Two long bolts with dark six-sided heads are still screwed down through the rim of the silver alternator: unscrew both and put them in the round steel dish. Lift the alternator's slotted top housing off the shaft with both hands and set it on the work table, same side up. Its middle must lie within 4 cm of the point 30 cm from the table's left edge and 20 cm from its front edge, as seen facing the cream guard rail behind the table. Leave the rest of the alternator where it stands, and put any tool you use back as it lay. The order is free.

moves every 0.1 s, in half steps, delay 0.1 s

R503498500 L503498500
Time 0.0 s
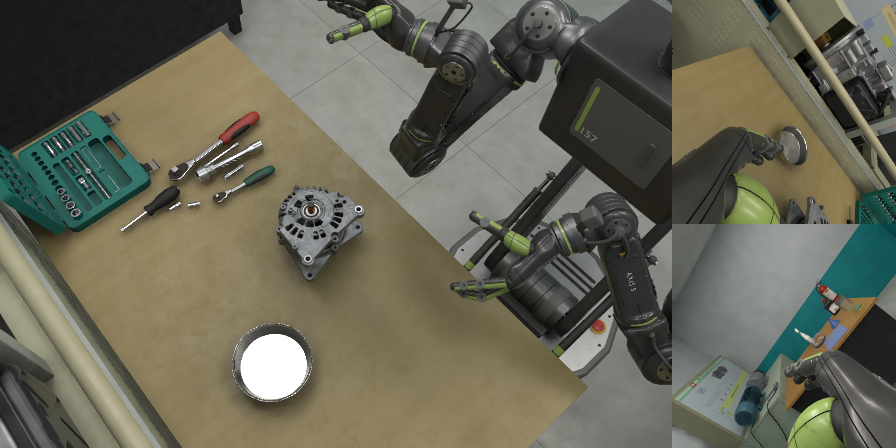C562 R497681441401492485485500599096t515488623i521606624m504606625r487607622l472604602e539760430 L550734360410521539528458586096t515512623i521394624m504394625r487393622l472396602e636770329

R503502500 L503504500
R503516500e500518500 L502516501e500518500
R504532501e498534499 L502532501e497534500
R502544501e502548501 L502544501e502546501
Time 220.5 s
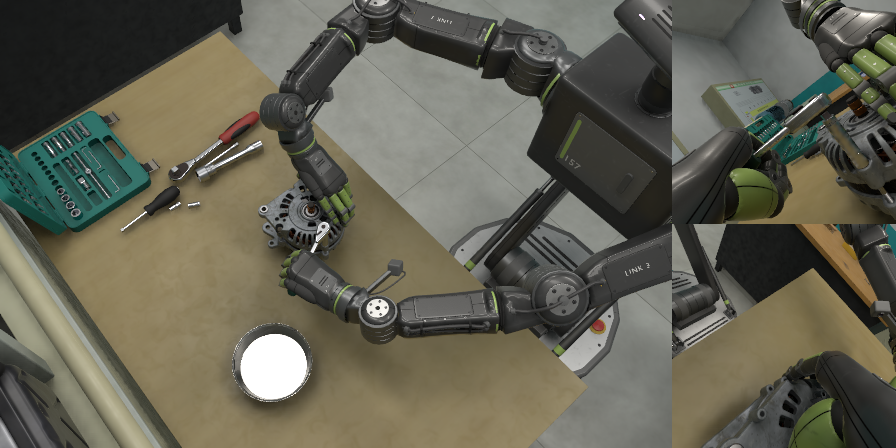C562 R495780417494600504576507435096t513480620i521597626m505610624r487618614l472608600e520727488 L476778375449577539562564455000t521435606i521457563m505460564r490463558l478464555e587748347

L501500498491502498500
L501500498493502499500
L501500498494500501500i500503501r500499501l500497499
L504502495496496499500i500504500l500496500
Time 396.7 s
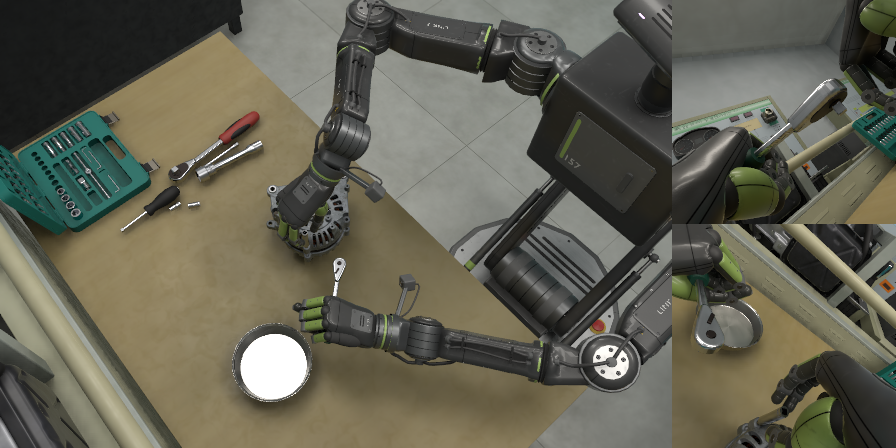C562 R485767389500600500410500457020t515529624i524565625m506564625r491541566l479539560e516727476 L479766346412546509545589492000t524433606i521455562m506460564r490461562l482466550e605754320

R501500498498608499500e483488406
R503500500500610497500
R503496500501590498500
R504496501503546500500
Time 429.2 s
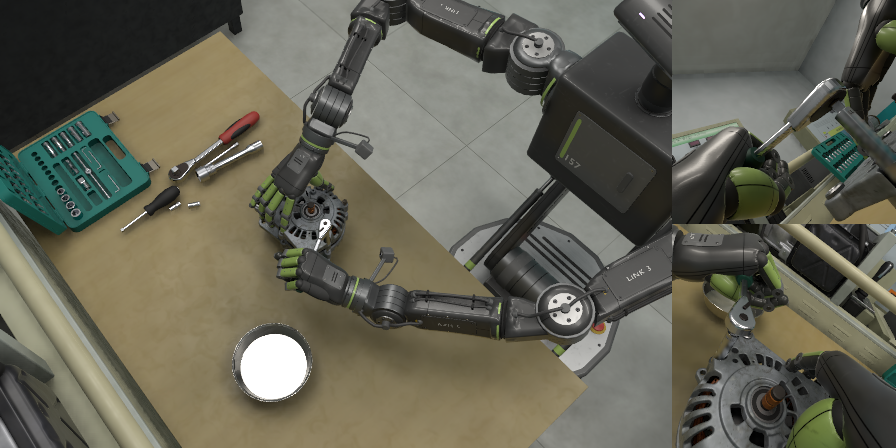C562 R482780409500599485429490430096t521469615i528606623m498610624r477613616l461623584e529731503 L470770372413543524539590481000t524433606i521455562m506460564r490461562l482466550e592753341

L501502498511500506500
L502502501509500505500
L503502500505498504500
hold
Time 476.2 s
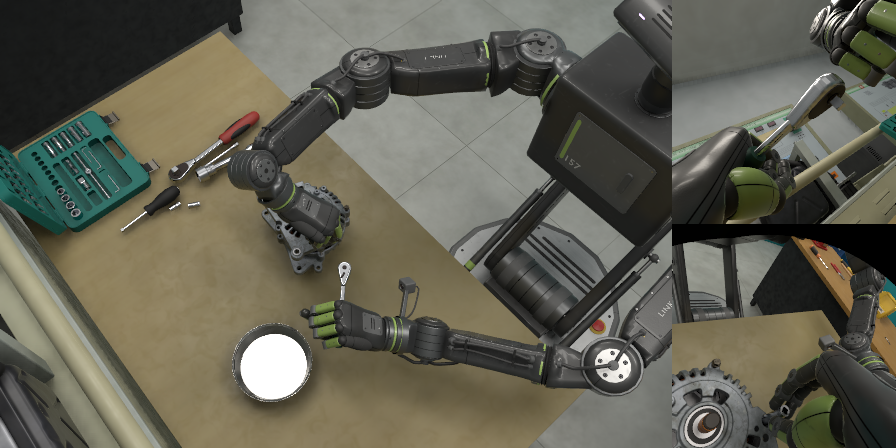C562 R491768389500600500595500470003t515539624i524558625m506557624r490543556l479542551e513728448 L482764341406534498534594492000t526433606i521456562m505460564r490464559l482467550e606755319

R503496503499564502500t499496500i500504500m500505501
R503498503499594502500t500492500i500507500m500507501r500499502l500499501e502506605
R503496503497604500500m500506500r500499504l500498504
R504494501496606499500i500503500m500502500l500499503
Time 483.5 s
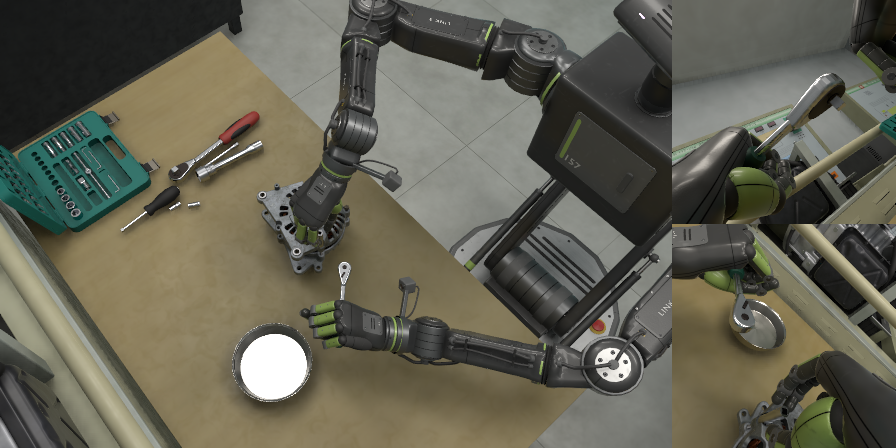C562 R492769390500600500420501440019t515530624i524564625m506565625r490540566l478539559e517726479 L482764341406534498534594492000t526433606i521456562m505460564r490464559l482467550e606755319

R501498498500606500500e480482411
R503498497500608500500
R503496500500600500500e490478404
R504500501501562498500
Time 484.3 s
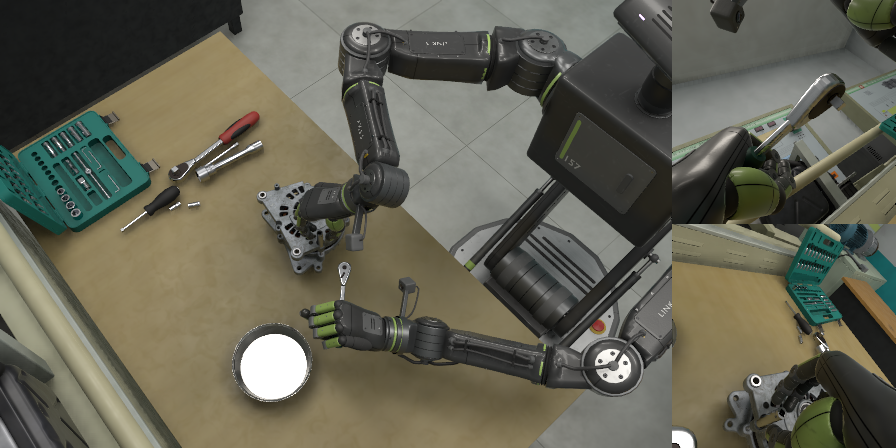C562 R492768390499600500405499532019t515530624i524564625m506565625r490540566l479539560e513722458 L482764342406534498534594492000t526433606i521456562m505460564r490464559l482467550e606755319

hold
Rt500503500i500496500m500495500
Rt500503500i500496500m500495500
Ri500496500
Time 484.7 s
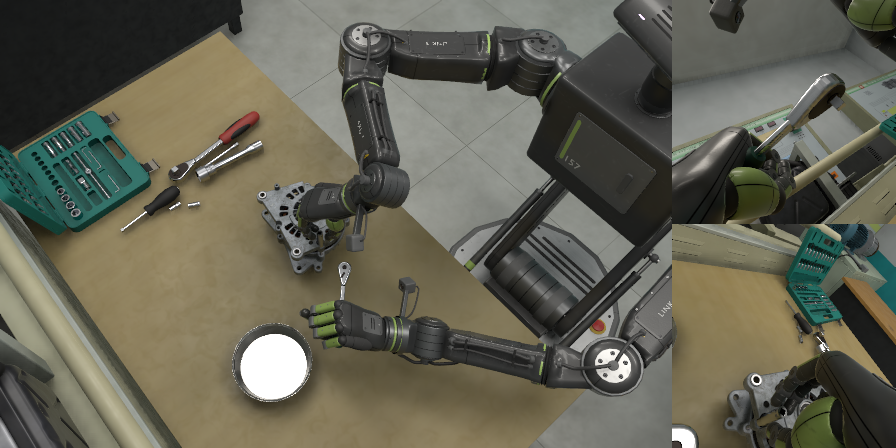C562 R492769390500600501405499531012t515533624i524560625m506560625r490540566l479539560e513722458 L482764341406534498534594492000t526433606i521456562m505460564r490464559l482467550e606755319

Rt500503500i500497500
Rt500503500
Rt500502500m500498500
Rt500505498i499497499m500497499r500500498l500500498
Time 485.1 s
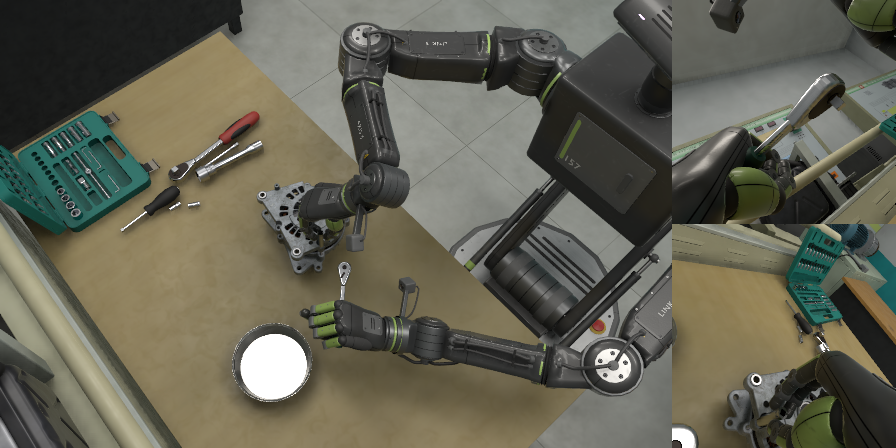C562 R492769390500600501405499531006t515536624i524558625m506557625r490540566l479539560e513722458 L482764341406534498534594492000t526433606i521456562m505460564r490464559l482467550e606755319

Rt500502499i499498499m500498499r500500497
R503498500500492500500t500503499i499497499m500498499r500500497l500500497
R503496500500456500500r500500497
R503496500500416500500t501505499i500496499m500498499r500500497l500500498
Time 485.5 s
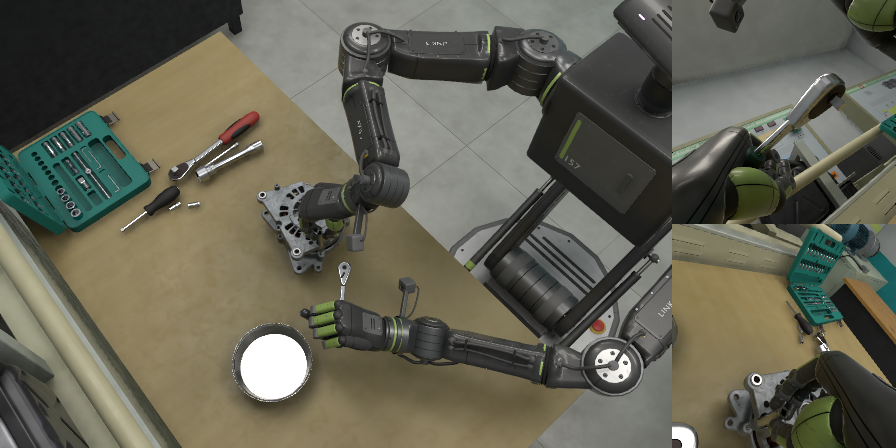C562 R492769389500600501403500526004t515536624i523557625m506555624r490540563l479540557e513722461 L482764341406534498534594492000t526433606i521456562m505460564r490464559l482467550e606755319

R503496503502396501500t501506498r500500497l500501498e514502594
R503496503502394501500t500507498i499495498m500498499r500500497l501501498
R503496500500394503500t499508497i499494498r500501497l501501498
R503496500499398502500t499508497m500497499l500501498
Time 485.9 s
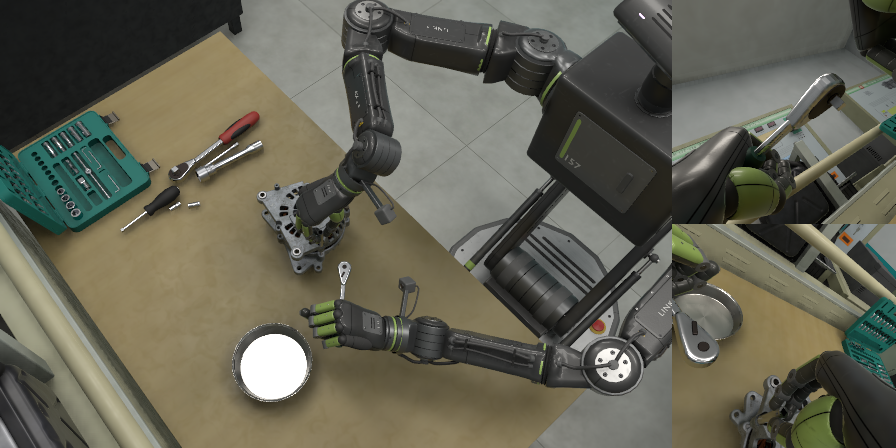C562 R492769390500600502411501454003t516537623i524557625m506554624r490540560l479540554e517724479 L482764342406534498534594492000t526433606i521456562m505460564r490464559l482467550e606755319

R502494501499404502500r500501498l500500498
R500496500499410502500r500501498l500500498
R501496498500414500500t501508498l500501498
R500496500500414500500
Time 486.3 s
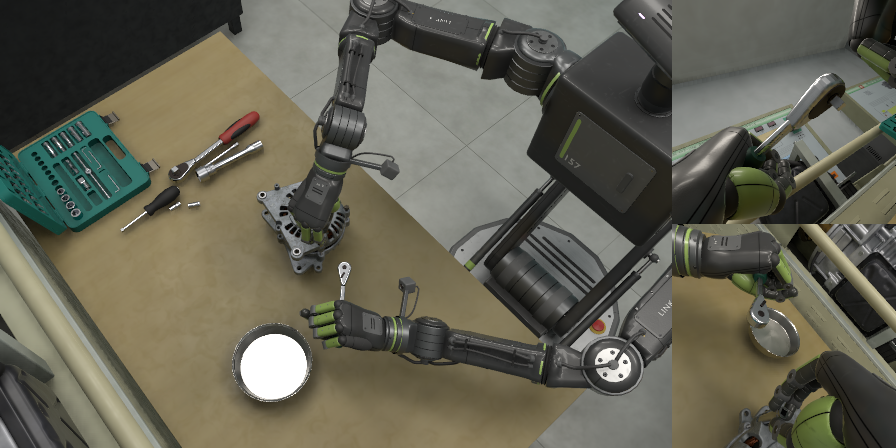C562 R492769390500600501462501407002t514538623i524556625m506554625r490541557l479541552e519726485 L482764342406534498534594492000t526433606i521456562m505460564r490464559l482467550e607755319

R500498500500414500500t502508498r499501499
R500498500502408501500
R500498500502398501500
R501498498502394501500
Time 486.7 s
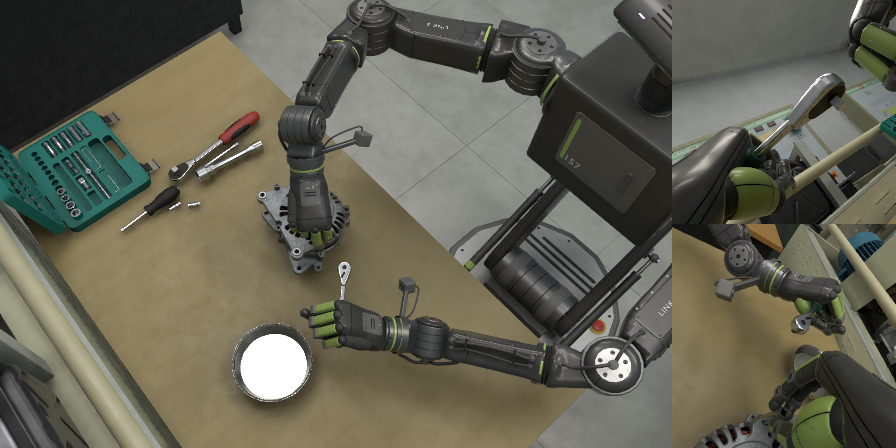C562 R492768390500600501528501404002t515538624i524556625m506554624r490542556l478542551e515729475 L482764342406534498534594492000t526433606i521456562m505460564r490464559l482467550e607755319

R501500498502392501500
R503500500503392500500e488488382
R503498500504398501500
R503498500503432503500
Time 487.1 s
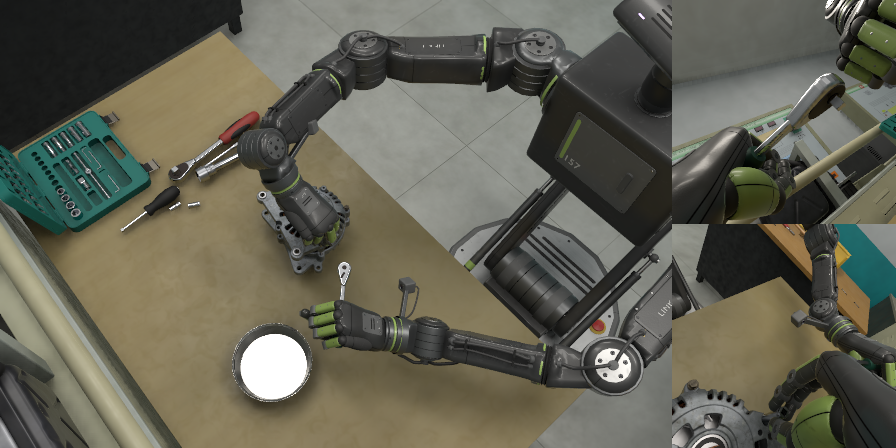C562 R491768389501600500588499453002t515538624i524556625m506554624r490542556l478542551e513728452 L482764341406534498534594492000t526433606i521456562m505460564r490464559l482467550e607755319

R503498500502472501500
hold
Rt502505498i499497499m500498499r500501500
hold
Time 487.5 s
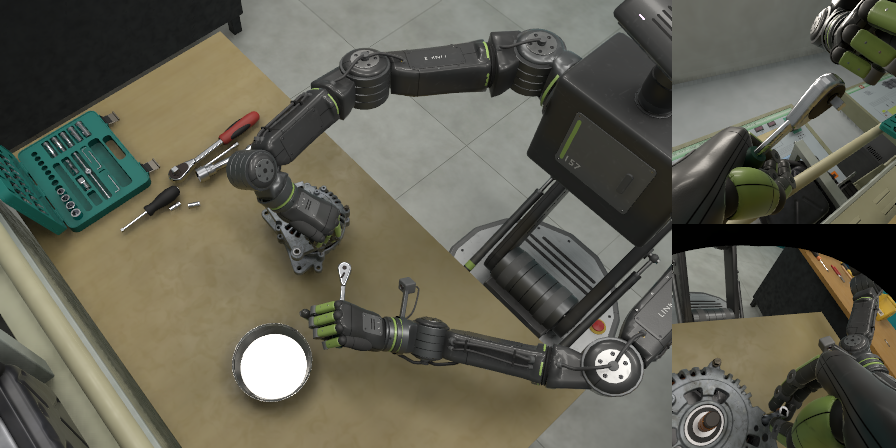C562 R491768389501600500596499473002t515538624i524556625m506554624r490542556l478542551e513727448 L482764342406534498534594492000t526433606i521456562m505460564r490464559l482467550e606755319

hold
Rt501505499
R503500500
hold
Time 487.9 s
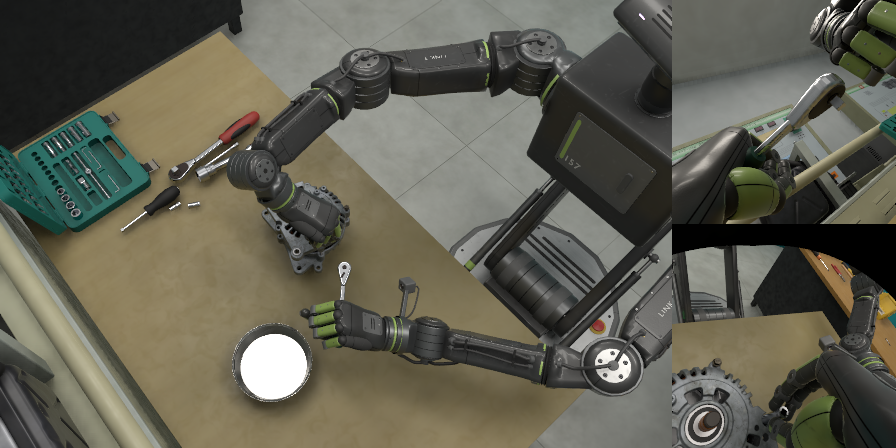C562 R491768389500600500596500472003t516537624i524556625m506554624r490543556l478542551e513727448 L482764342406534498534594492000t526433606i521456562m505460564r490464559l482467550e607755319

hold
R504498501500504500500m500499500
R504498501500514500500t500502500i500499500
R502498501500550500500t500499500i500501500m500501500
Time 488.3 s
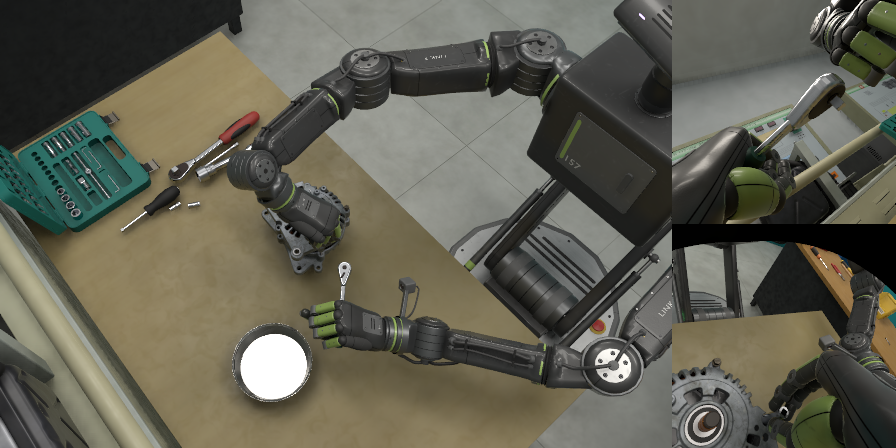C562 R491768389500600500595500470003t516537624i524556625m506554625r490543556l478542551e513728449 L482764341406534498534594492000t526433606i521456562m505460564r490464559l482467550e607755319

R502498501499586502500t500497500i500503500m500503500e500506595
R503496503497602500500t500495500i500505500m500505500
R506494502497606500500t500493500i500507500m500509500r500499504l500499501
R506496499497604500500t500496500l501498505
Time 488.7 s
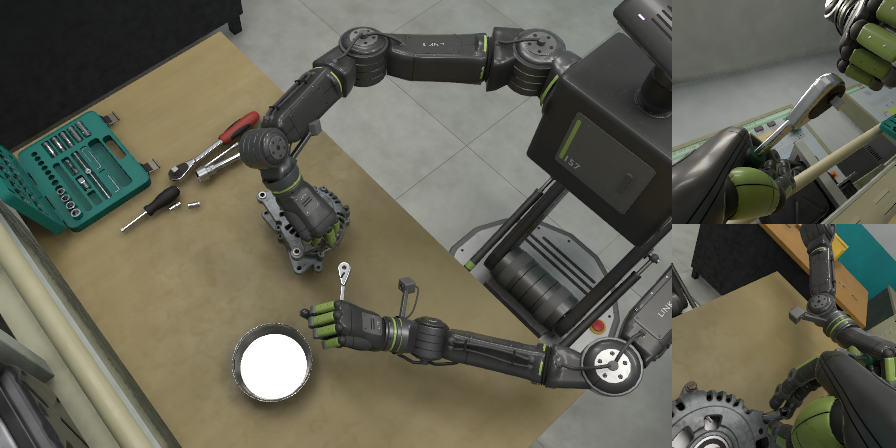C562 R491769390500600501561501420011t515533624i524560625m506558625r490543556l478542551e514729470 L482764342406534498534594492000t526433606i521456562m505460564r490464559l482467550e606755319

R506494499496602499500t500498500r500497504l500498504e520492580
R506494499496594499500r500499505l501498506
R507494498496588502500r500499505
R507496498497586500500r500500504l501500504
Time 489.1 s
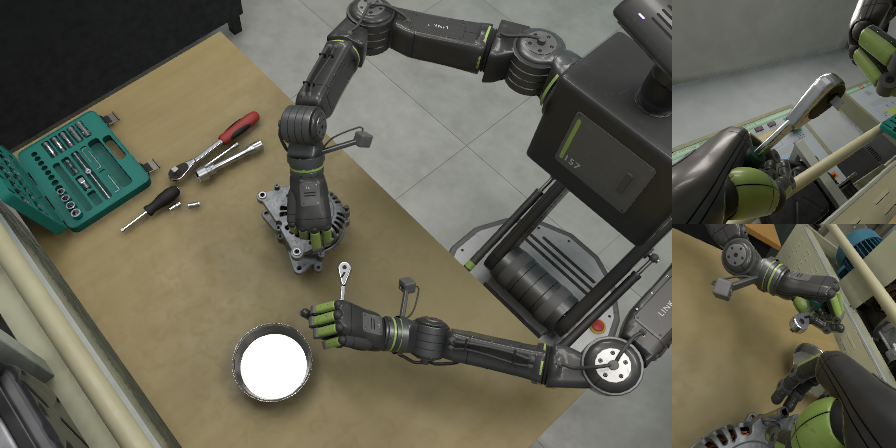C562 R492769390500600501492501400020t515530624i524564625m506564625r490540563l479539557e518727484 L482764341406534498534594492000t526433606i521456562m505460564r490464559l482467550e607755319

R506496499497586500500l500500502
R503496500498588499500r500500501
R503498497498592499500
R503498497498598499500
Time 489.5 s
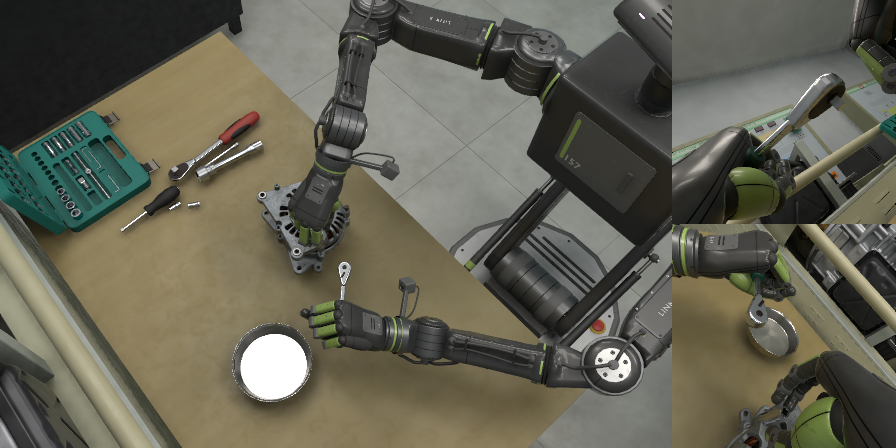C562 R492769390500600501433501425020t515530624i524564625m506564625r490540566l478539559e518725482 L482764342406534498534594492000t526433606i521456562m505460564r490464559l482467550e607755319

R503498497497602500500
R503498497500606500500
R503498500501608498500e483486401
R503498500501602498500e489482406
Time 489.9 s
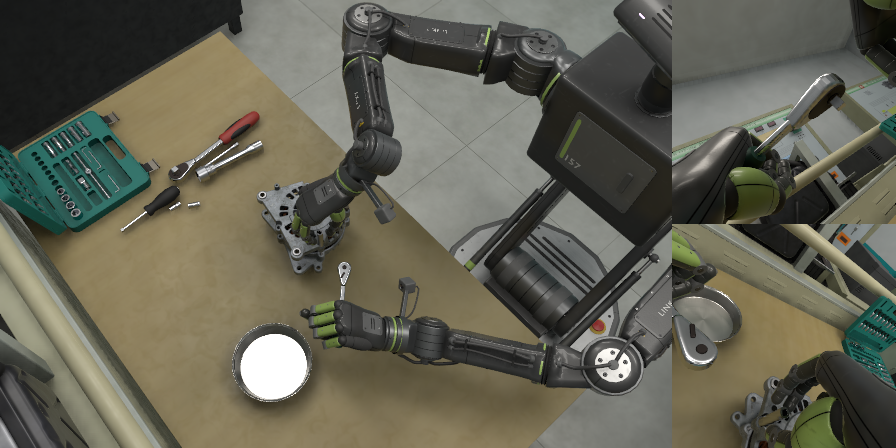C562 R492769389500600500400500492020t515530624i524564625m506564625r490540566l478539560e514724466 L482764342406534498534594492000t526433606i521456562m505460564r490464559l482467550e606755319

R503496500500568500500
hold
hold
R503498503
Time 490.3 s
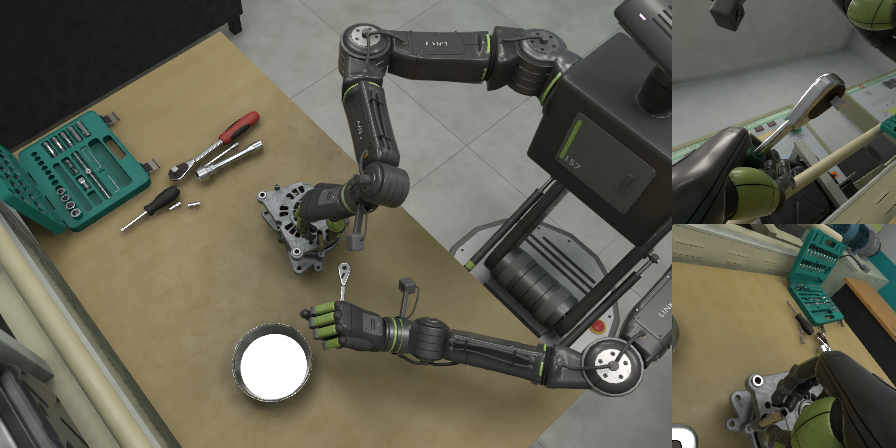C562 R492769389500600500405500531020t515530624i524564625m506564625r490540566l478539560e513723458 L482764341406534498534594492000t526433606i521456562m505460564r490464559l482467550e606755319

Rt500504500i500496500m500497500
hold
Rt500504500i500496500m500496500
Rt500504500i500496500m500496500
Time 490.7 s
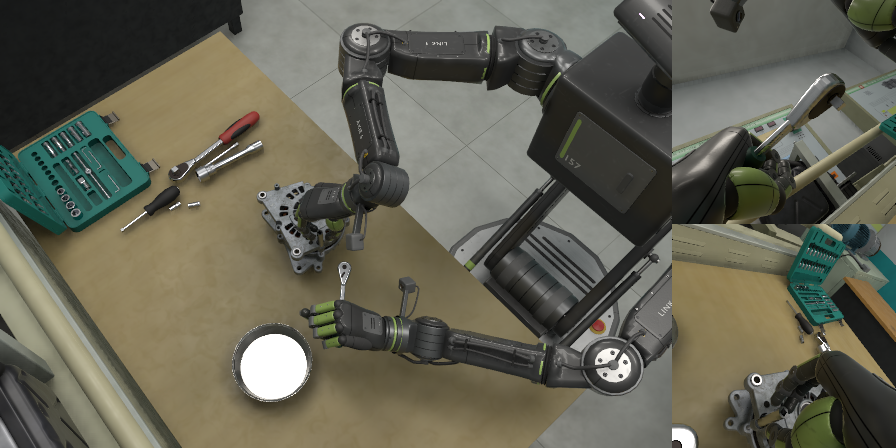C562 R492769389500600500405500531013t515533624i524561625m506562625r490540566l478539560e513723458 L482764342406534498534594492000t526433606i521456562m505460564r490464559l482467550e607755319

Ri500496500
Rt500503500m500496500
Rt500503499i499498500m500499500
Rt500507498i499497499m500498499r500500497l501500498
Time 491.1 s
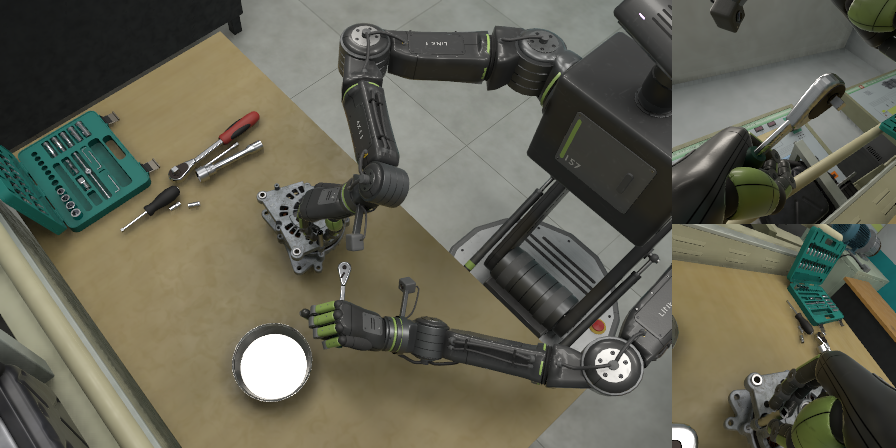C562 R492769389500600500405500531006t515536624i524558625m506557625r490540566l478539560e513723458 L482764342406534498534594492000t526433606i521456562m505460564r490464559l482467550e607755319

R503498500502496501500t500504499i499498499m500500499e500492503
R503498500502462501500i499497499m500499500r500500497l501500497
R503496500500420500500t500504499i499496499m500498500r500500497l500500497
R503496503500398500500t501506499
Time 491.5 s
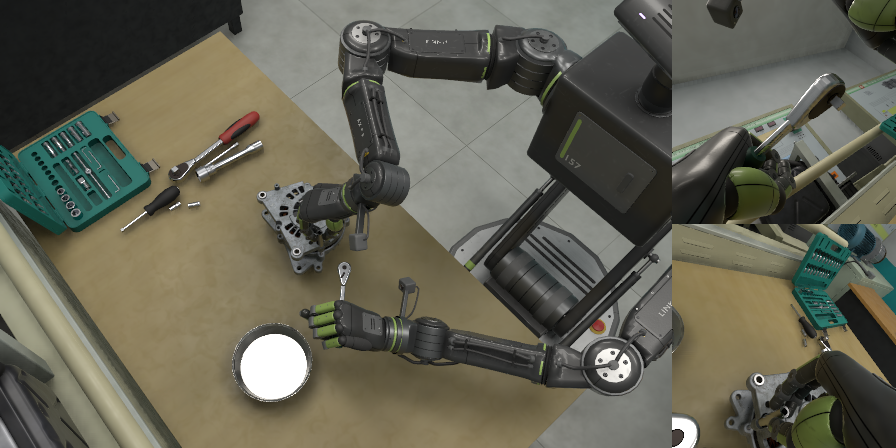C562 R492769389500600501401500512005t515537624i524557625m506557624r490540563l479539557e514722465 L482764341406534498534594492000t526433606i521456562m505460564r490464559l482467550e606755319

R503496503502392501500t500507498m500497499r500500497l500501498
R504496501502394501500t500508497i499495498r500501497l501501498e521506579
R503496500500396503500l501501498
R500496500499402502500r500501498l500501498
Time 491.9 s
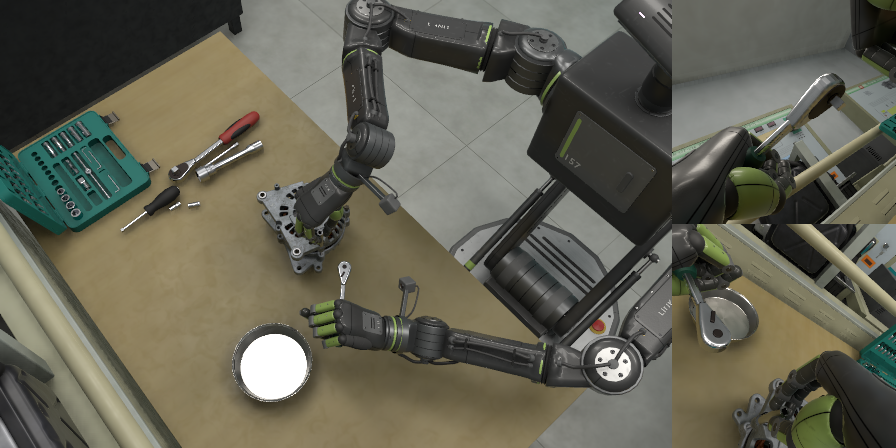C562 R492769390500600502421501439003t516539624i523557625m506556624r490540559l479540554e518724482 L482764342406534498534594492000t526433606i521456562m505460564r490464559l482467550e607755319

R500496500499410502500t499508497m500497498r500501498
R500496500500414500500l500501498
R500498500500416500500r500501499
R500498500500414500500l500501499
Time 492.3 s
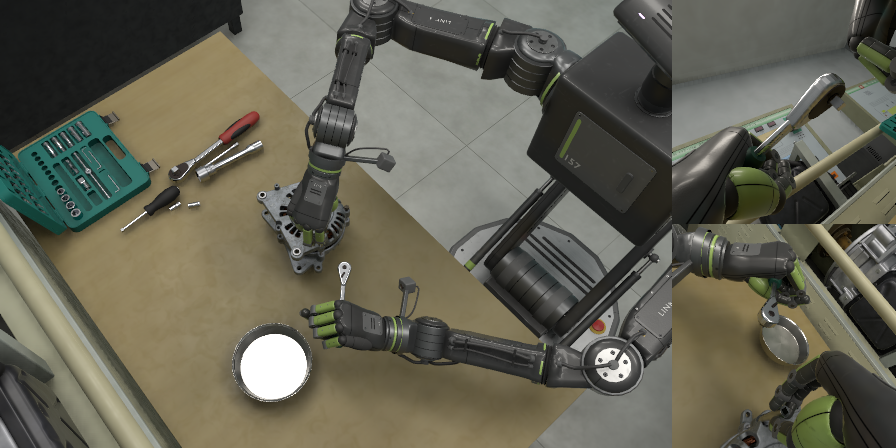C562 R492769389500600501476501403003t515539623i523557625m506556624r490541557l479541552e518726483 L482764342406534498534594492000t526433606i521456562m505460564r490464559l482467550e607755319

R500498500502408501500r499501499
R500498500502400501500r499501499
R501498498502394501500
R503500500502392501500
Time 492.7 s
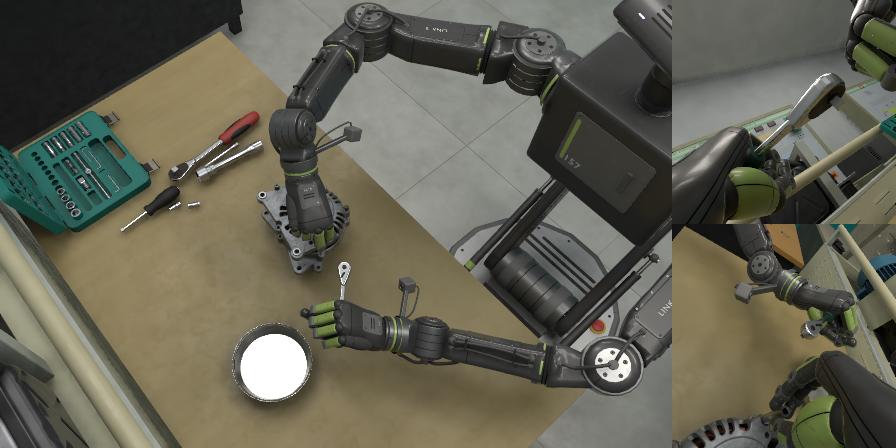C562 R491769389500600501545501410003t515539623i523557625m506556624r490543556l478542551e514729470 L482764342406534498534594492000t526433606i521456562m505460564r490464559l482467550e607755319

R503500500503392500500e488494382
R503498500503396500500
R503498500502428501500
R503498500503470503500
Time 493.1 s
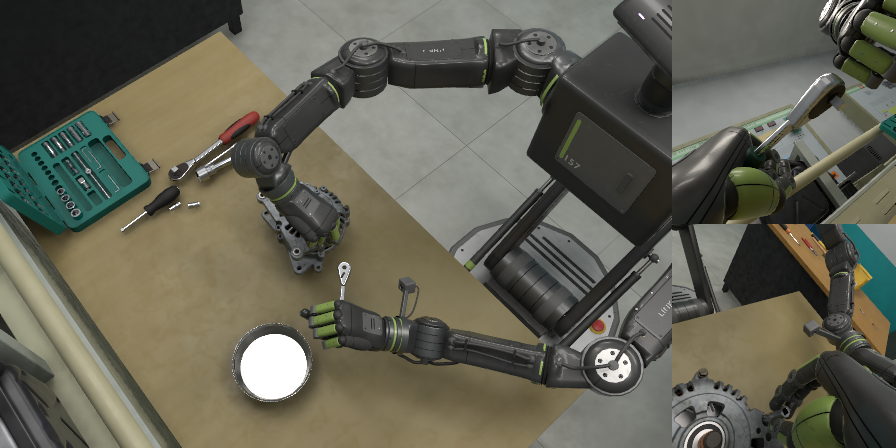C562 R491768389501600499594499466003t515539623i523556625m506556624r490543556l478542551e513728449 L482764341406534498534594492000t526433606i521456562m505460564r490464559l482467550e607755319

R503498503503494503500t501506498m500498499
Rt501504499i500497499m500498500
hold
hold
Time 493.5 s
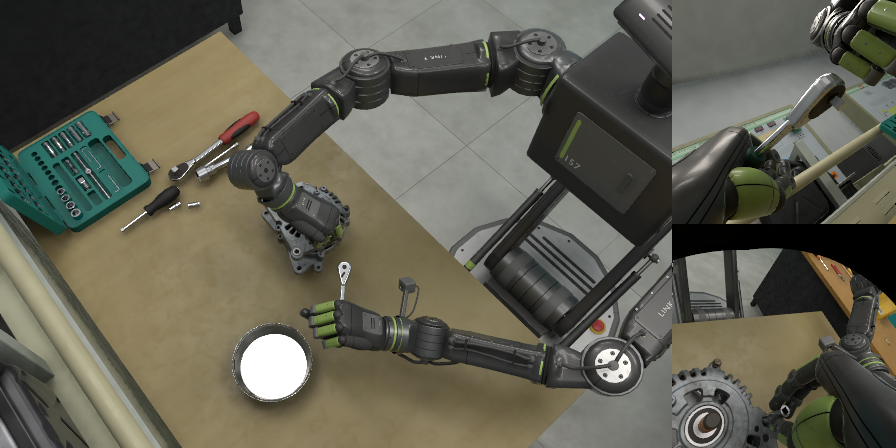C562 R491768389500600500596500472003t515538624i524556625m506557624r490543556l478542551e513728448 L482764342406534498534594492000t526433606i521456562m505460564r490464559l482467550e607755319

R503498500500504500500t500503499i499499499m500499499
R502496501500514500500t500501500i499500500m500500499
R502498501499548502500t500498500i500502500m500503500e497502554
R503498500499584502500t500496500i500504500m500504500
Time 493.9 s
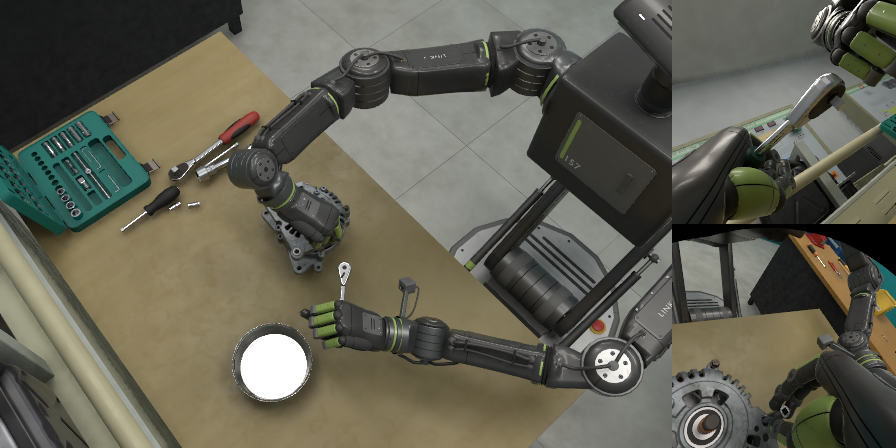C562 R491768389500600500593500464005t515537624i524557625m506557624r490543556l478542551e513728453 L482764341406534498534594492000t526433606i521456562m505460564r490464559l482467550e607755319

R503496503498604499500t500494500i500506500m500506501r500499502l500499501
R506494502497606500500t500494500i500506500m500506500r501497503l500500503e512500605
R504494501497604500500m500503501r500498506l500499503
R506494499496602499500r500499504l501498506
